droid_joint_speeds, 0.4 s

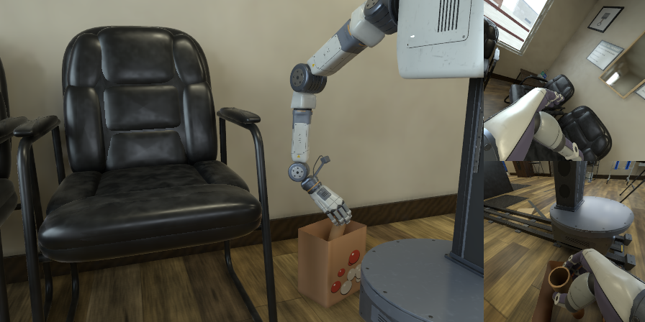R joints 29 59 -117 66 -42 47 63, 52 -436 272, -56 -17 -81, -15 98 -10, 37, tips 15 19 124, 21 70 125, 4 72 126, -12 67 121, -27 67 109. L joints 80 15 -12 80 76 -80 64, 613 56 1146, -15 -96 -22, -99 16 -5, 96, tips 15 12 123, 21 -106 124, 4 -106 125, -13 -107 122, -28 -104 102. Torso joints 421. Camera 739 632 743, -28 -94 -21, -96 29 -3

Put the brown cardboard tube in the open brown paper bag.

[-0.33, -0.46, 0.20, -0.83, 0.25, 0.23, -0.32, 0.77, 0.000, 0.000, 0.000, 0.000, 0.000, 0.000, 0.000, 0.000, 0.000, 0.000, 0.000, 0.000, 0.000, 0.000, 0.000, 0.00, 0.00, 0.00, 0.00, 0.00, 0.00, 0.00, 0.00, 0.000, 0.000, 0.000, 0.000, 0.000, 0.000, 0.000, 0.000, 0.000, 0.000, 0.000, 0.000, 0.000, 0.000, 0.000, 0.000]
